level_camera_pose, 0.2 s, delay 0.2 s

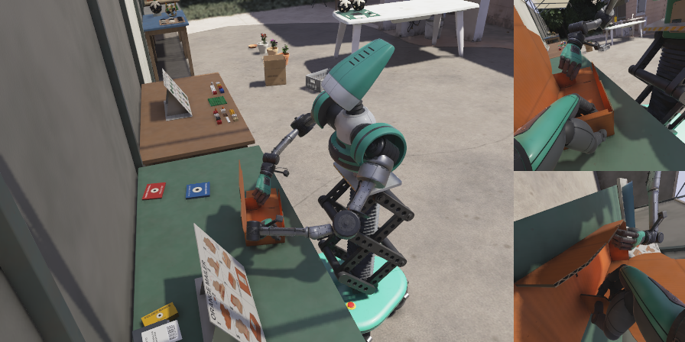R -95 1088 1470, -59 79 -14, 20 -3 -98, 0, tips 16 34 107, 20 48 107, 6 45 63, -10 43 56, -22 42 50. L -4 1085 1230, 45 88 15, 12 11 -99, 6, tips 14 -39 123, 20 -60 124, 4 -62 123, -12 -64 121, -27 -69 109. Base. Camera 1122, -4 53 85, 100 8 0
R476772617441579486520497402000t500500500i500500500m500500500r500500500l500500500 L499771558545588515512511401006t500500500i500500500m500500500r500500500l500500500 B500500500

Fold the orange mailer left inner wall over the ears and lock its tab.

R476774617441580486520498402000t502516488i504482485 L499775557550585518515511402000t504478490i500514495m500503499r500502500l500501500
